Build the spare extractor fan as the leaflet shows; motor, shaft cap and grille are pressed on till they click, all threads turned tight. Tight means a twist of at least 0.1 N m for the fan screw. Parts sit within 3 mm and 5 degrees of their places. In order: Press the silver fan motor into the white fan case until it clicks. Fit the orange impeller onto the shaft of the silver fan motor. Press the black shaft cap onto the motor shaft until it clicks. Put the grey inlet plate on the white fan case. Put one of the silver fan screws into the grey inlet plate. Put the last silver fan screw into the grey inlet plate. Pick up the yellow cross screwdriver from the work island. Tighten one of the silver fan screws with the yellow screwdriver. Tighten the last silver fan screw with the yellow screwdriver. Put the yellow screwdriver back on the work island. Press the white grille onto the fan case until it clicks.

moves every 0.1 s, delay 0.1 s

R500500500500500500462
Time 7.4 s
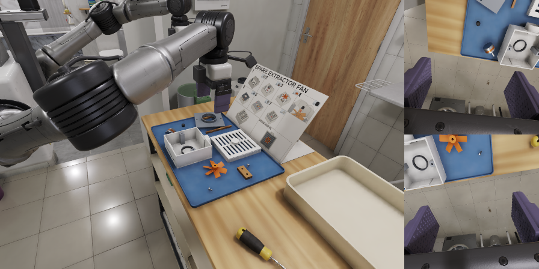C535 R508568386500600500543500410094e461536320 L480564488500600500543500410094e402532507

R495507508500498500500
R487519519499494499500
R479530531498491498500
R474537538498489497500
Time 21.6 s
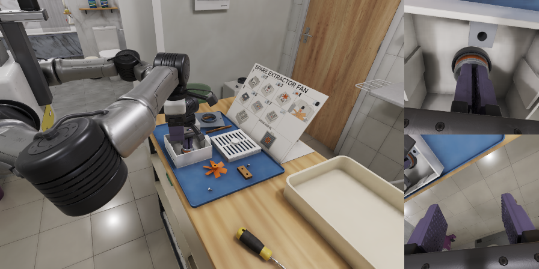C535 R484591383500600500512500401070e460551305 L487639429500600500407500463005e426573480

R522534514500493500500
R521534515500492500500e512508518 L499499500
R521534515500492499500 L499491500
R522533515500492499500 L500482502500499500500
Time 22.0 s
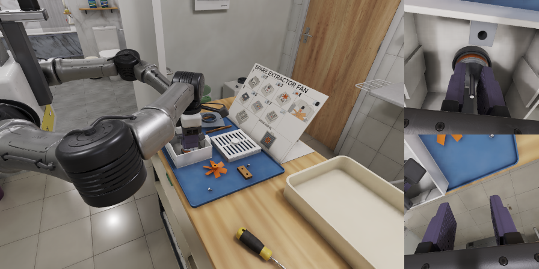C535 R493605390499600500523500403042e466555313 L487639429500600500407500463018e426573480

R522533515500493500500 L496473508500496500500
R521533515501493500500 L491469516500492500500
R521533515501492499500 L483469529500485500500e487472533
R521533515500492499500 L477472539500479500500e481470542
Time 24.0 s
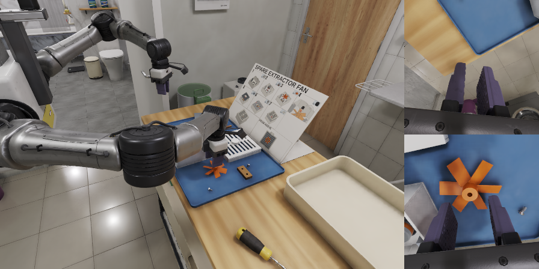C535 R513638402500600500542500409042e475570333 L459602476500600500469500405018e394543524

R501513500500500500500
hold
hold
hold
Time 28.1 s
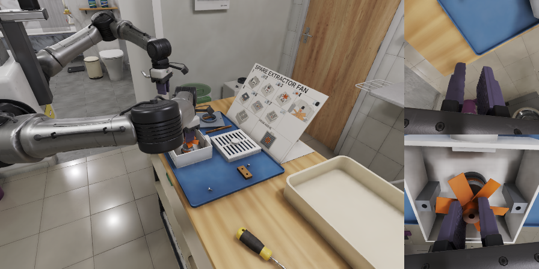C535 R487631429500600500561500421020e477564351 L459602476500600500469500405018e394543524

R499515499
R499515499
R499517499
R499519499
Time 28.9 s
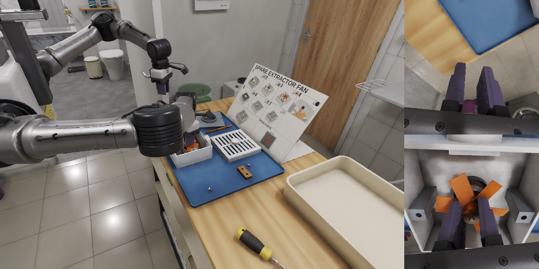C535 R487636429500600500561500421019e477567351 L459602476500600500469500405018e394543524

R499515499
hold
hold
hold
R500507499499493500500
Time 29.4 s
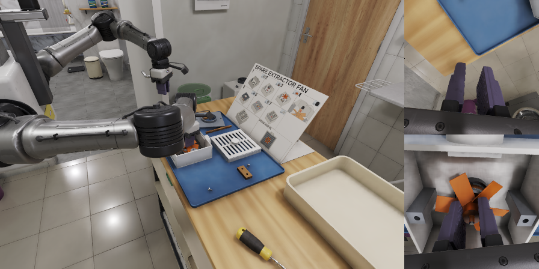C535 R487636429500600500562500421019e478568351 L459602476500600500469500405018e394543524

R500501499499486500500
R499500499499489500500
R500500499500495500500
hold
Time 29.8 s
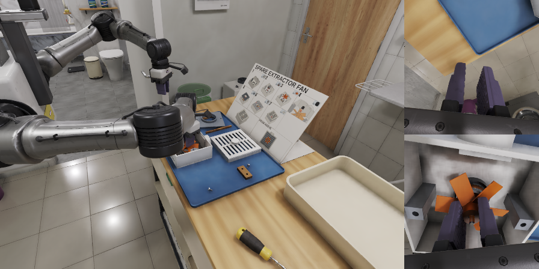C535 R487636429500600500571499429019e478568351 L459602476500600500469500405018e394543524

hold
R500499500499500500516 L485500493500490500500
L469500485500479500500
R500499500500500500500 L456500479500470500500e483482505
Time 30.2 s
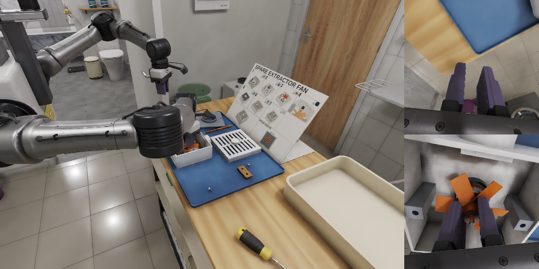C535 R487636429500600500572499430019e478568351 L457602475500600500474500404018e393542525

L451501477499465500500e482479503
L448501475499463500500e482478500
R499499500e500496501 L448501476500464501500e485479497
R499492500 L456500480500470501500e488481496
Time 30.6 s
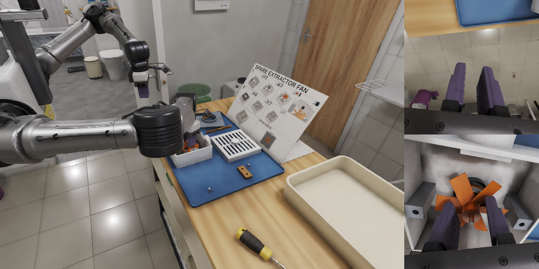C535 R487636429500600500572500430035e478568351 L437602466501600500521500402018e385534526

R499484503 L468500485499478501500e492485496
R496482518500501500500 L483500491499487501500e496492498
R492484536500502500500 L494500497
R489489548500503500500
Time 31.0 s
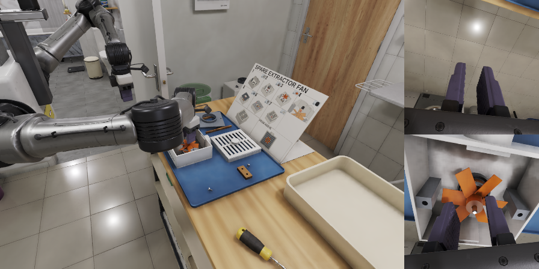C535 R486631432500600500571499430035e477564353 L423602459500600500552500415018e382528524

R488494552500503500500 L500500501
R488498552500503500500
R488501552500503500500
R488508551501503500500
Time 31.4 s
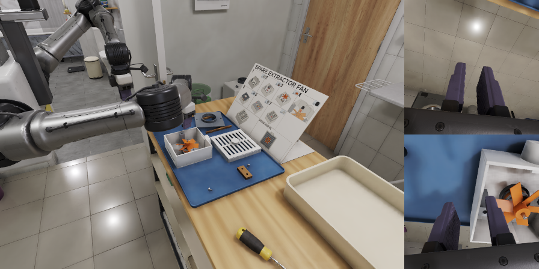C535 R481628453500600499568499427035e475564373 L423602459500600500553500415018e382528524

R488515548501503500500e485512548
R490516540e485512540
R493513530500502500500e487511529
R497508515e492505516
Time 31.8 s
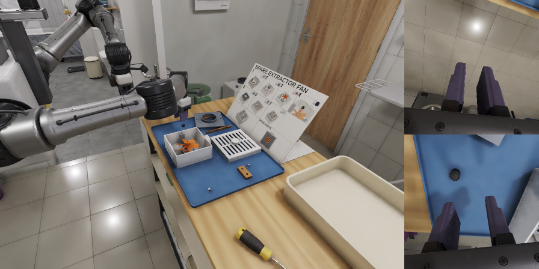C535 R476632473500600500565500424035e469569393 L423602459500600500553500415018e382528524

R499503505e497501505
hold
hold
hold
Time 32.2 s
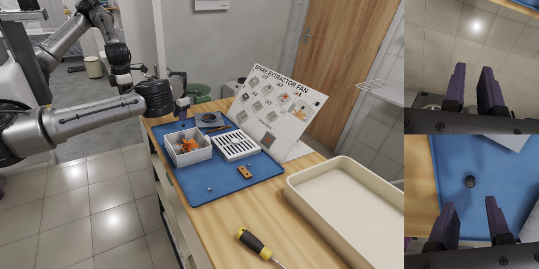C535 R475634477500600500564500424035e467570398 L423602459500600500553500415018e382528524

hold
R506515504
R510528508
R507531507
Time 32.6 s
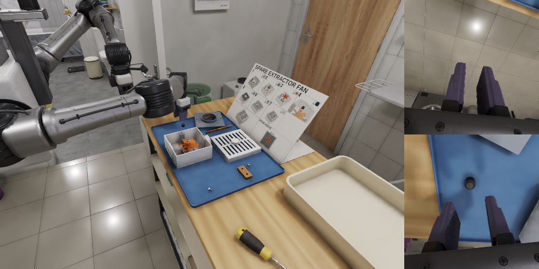C535 R477636477500600500564500424035e467572398 L423602459500600500553500415018e382528524

R502524503
R501514500
hold
hold
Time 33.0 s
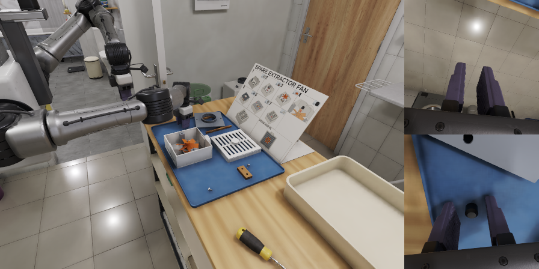C535 R478646479500600499564500424035e465579401 L423602459500600500553500415018e382528524

hold
R500501500500500500465
hold
hold
hold
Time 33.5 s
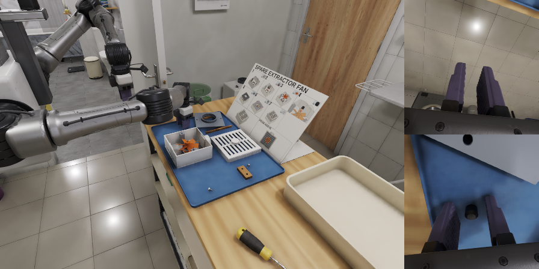C535 R478647479500600500564500424035e465579401 L423602459500600500553500415018e382528524

hold
hold
hold
R500499500
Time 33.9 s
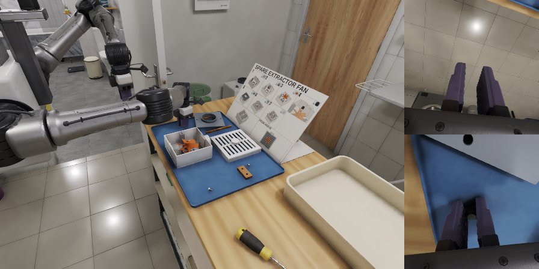C535 R478647479500600500564500424014e465579401 L423602459500600500553500415018e382528524

R500490500
R500479498500503500500
R502469490500518500500 L500500500
R504466478500534500500
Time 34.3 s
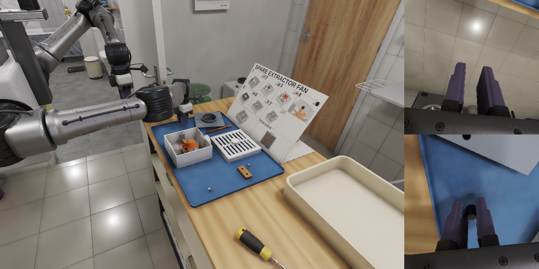C535 R478641479500600500561500421014e466576401 L423602459500600500553500415018e382528524

R507473462500543500500
R509483449500545500500e518475450
R510489443500546501500e516478445
R509489442500546501500e512479445
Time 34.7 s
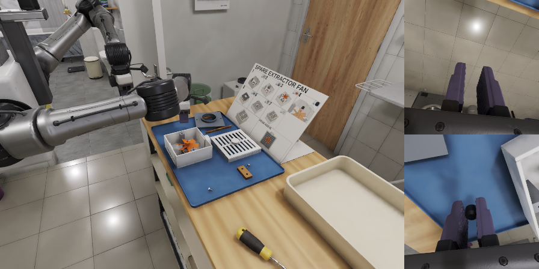C535 R481631462500600500504500400014e472566386 L423602459500600500553500415018e382528525

R509489443500546501500
R509490444500545500500
R509495449500541500500
R507500458500534501500
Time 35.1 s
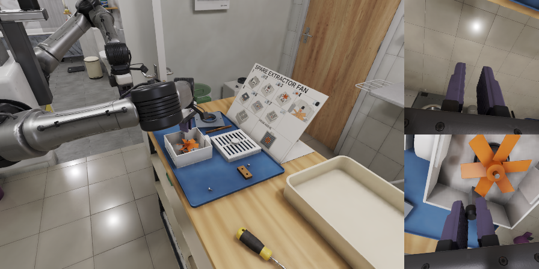C535 R485626438501600501442501418014e476558362 L423602459500600500553500415018e382528525

R504507475499521501500
R501510492
R500508501
hold
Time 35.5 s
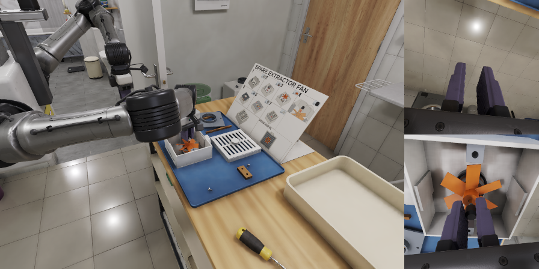C535 R486629429500600500424500435014e476558352 L423602459500600500553500415018e382528525

hold
hold
R500501500
R500502500
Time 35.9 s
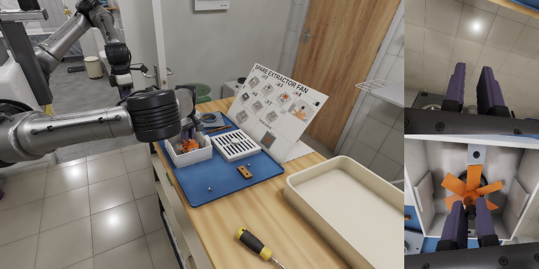C535 R487629429500600500424500435014e476558352 L423602459500600500553500415018e382528524

R500503499
R500504499
R500506500
R500506500
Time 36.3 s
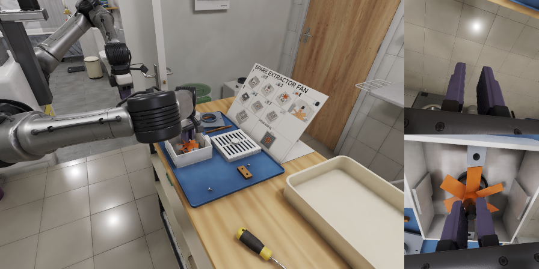C535 R487631429500600500424500435014e476559352 L423602459500600500553500415018e382528524

R500506500
R500506500
R500506500
R500507500
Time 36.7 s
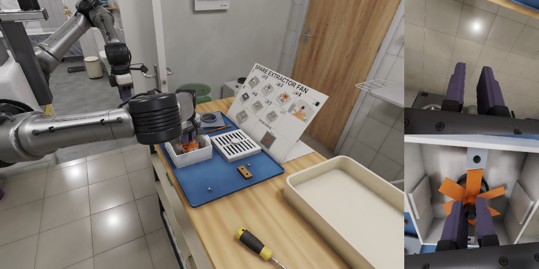C535 R487633429500600500424500435014e476560352 L423602459500600500553500415018e382528524

R500510500
R500512500
R500514500
R500516500
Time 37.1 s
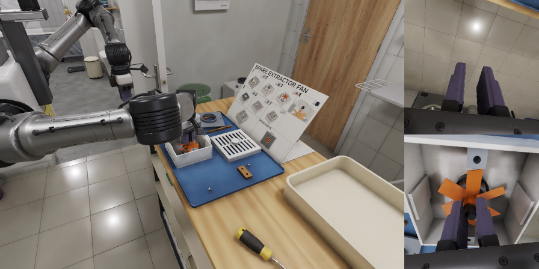C535 R487633429499600500424500435014e477560352 L423602459500600500553500415018e382528524

R499500501
R500500500
hold
R501500500
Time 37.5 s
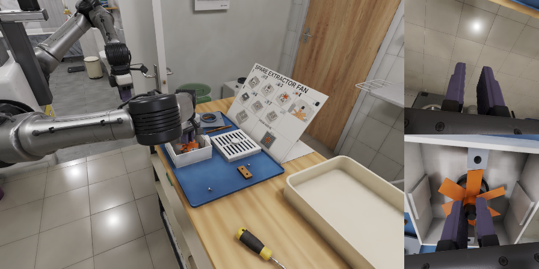C535 R486633429500600500424500435014e477560352 L423602459500600500553500415018e382528525

hold
hold
R501500500500500500515
R501499500
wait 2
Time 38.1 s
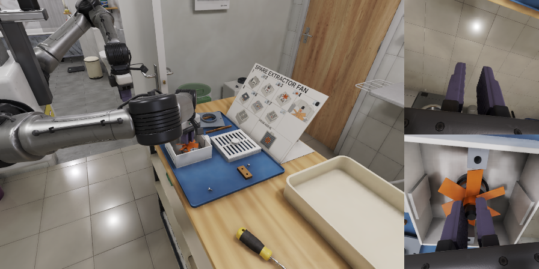C535 R486633429499600500424500435018e477561352 L423602459500600500553500415018e382528524

hold
R500498499
R499486499
R499471497
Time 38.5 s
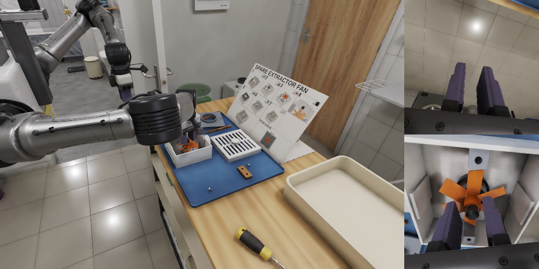C535 R487633429500600500424500435029e477560352 L423602459500600500553500415018e382528524

R498457493
R497449487e492472481
R496445484
R496448485
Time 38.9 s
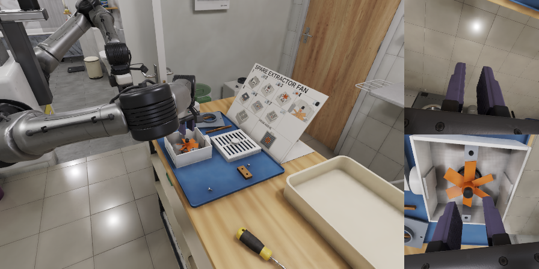C535 R486616426500600500424500435029e474552347 L423602459500600500553500415018e382528525

R497468491
hold
R499500500
hold
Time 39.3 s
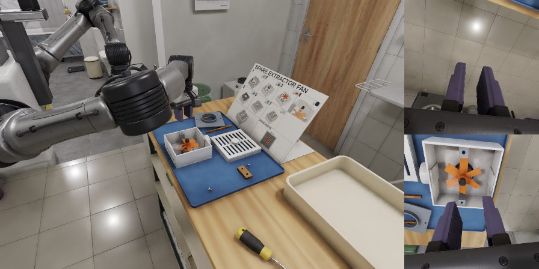C535 R485602422500600500424500435029e472546342 L423602459500600500553500415018e382528525

B500499499
B500493494
B500482486
B500469475
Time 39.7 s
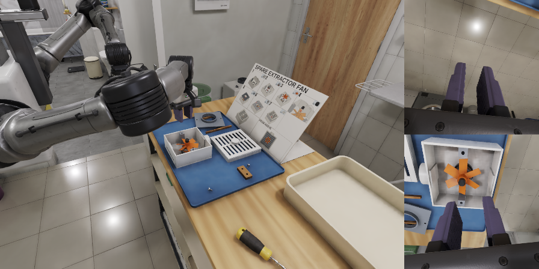C535 R485602421500600500424500436029e472546340 L423602459500600500552500415018e383528523

B501456465
B502446457
B504439453
B507436450
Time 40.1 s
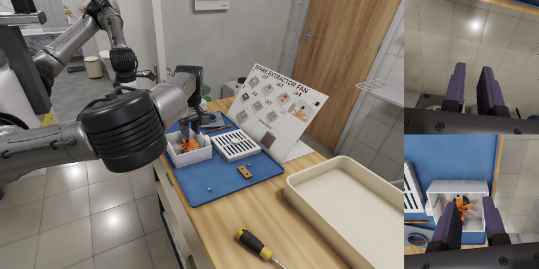C535 R493602393500600500418500443029e473546314 L436602436500600500544500410018e401528505

B509435449
B510438450
B512444454
B512453461
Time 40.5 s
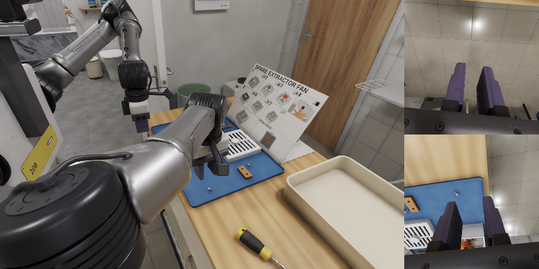C535 R504602348500600500410500456029e472546273 L454602399500600500530500405018e430528472

B510463469
B508475479
B505488489
hold
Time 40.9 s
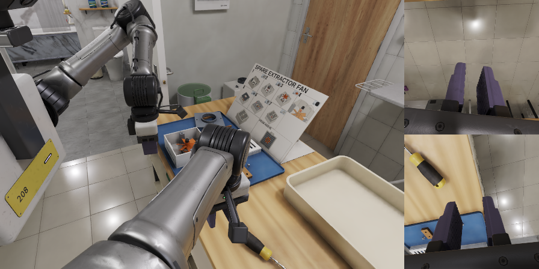C535 R510602319500600500406500465029e471546248 L464602375500600500521500402018e447528450

hold
hold
hold
hold
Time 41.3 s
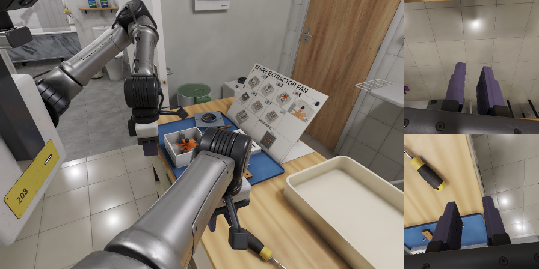C535 R510602319500600500406500465029e471546247 L464602375500600500520500402018e448528450

hold
L506504517500492500540
L514509534500484500540
L520512549500478500540
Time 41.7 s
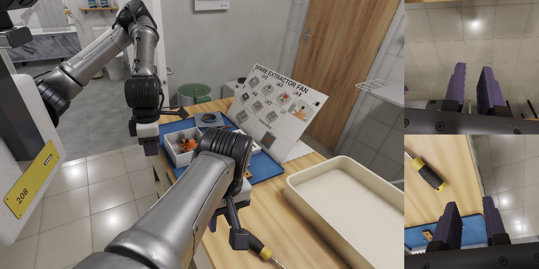C535 R510602318500600500406500465029e471546247 L466602376500600500524500403018e447528451

L523514555500475500540e478515537
L524515557500474500540e476515535
L524515557500474500540e478523535
L524515558501473500540e479531535
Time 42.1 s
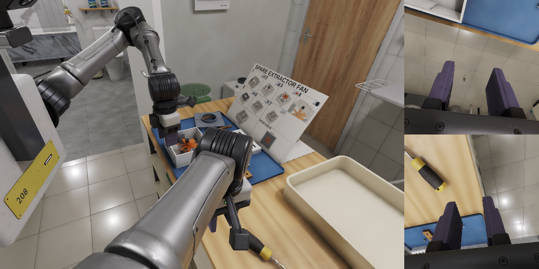C535 R510602318500600500406500465029e471546247 L475608398499600499556500417047e439535467

L524515559501473500538e480536533
L524515559501473499500e480530527
L525515559501473499500e482524521
L525515558500473500500e486526517
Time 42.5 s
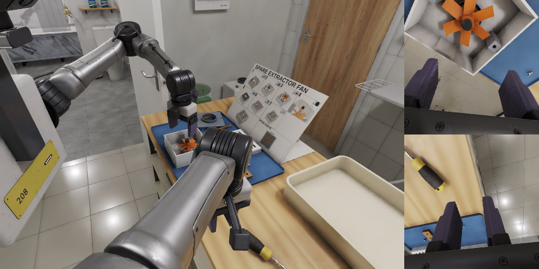C535 R510602318500600500406500465029e471546247 L485614423500600500583500444083e430548480

L525515558500473500500
L524515558501473499500
L524515558501474500500
L525515558501474500500
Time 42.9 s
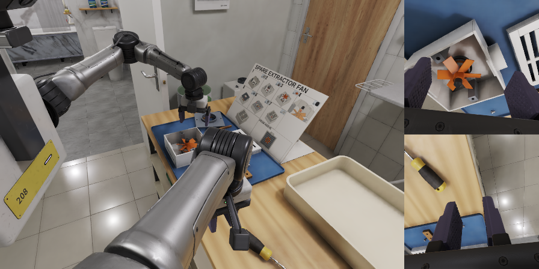C535 R510602318500600500406500465029e471546247 L495621447500600500598500481094e425557486

L526514558501473499500e507508498
L525514558500473499500
L525514557500474499500e514515495
L521512547501478499500e514518495
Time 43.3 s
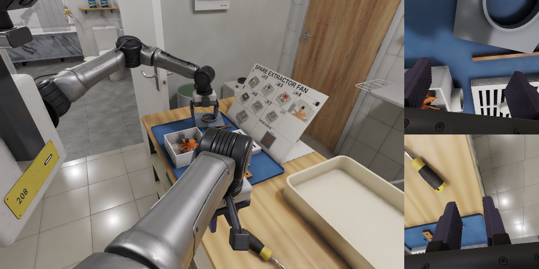C535 R510602318500600500406500465029e471546247 L504627469499600500599501514094e427562486

L516509534501484499500e514512494
L509504518500491499500
L504501506
L502500500
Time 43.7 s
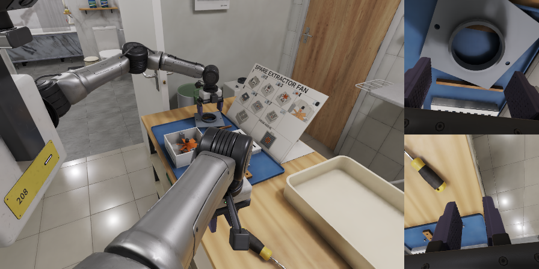C535 R510602318500600500406500465029e471546247 L511631487500600500590500543094e431567484

hold
L501501501
L498513506
L496525511
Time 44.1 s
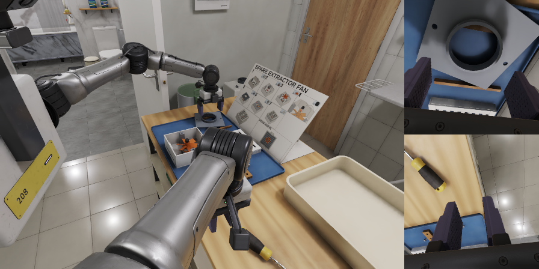C535 R510602318500600500406500465029e471546247 L512632488500600500590500543094e432567484

L496529509501500501500
L499523503
L501513500
hold
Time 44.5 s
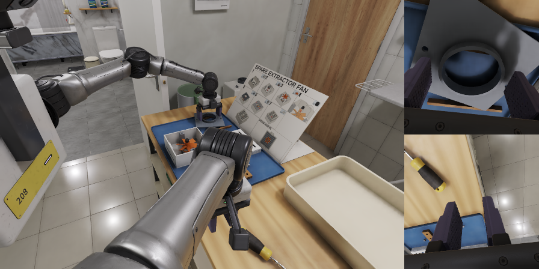C535 R510602318500600500406500465029e471546247 L510642491500600500590500543094e433572484

hold
hold
hold
hold
L500500500500500500476
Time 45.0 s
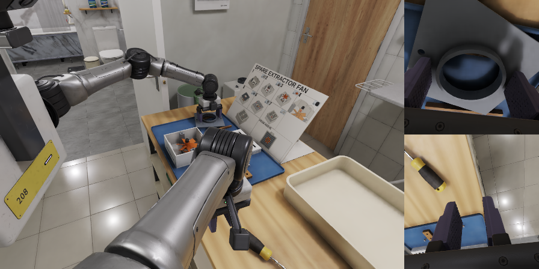C535 R510602318500600500406500465029e471546247 L510643491500600501590500543094e433572484

L500501500
hold
hold
hold
hold
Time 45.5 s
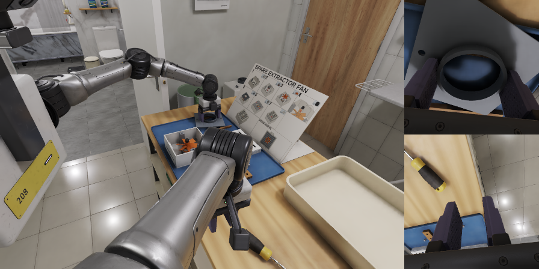C535 R510602318500600500406500465029e471546247 L510643491500600501590500543078e433572484

hold
L500498500
L500490499500501500492
L499479497500503500500
L495466488500512499500e488482506
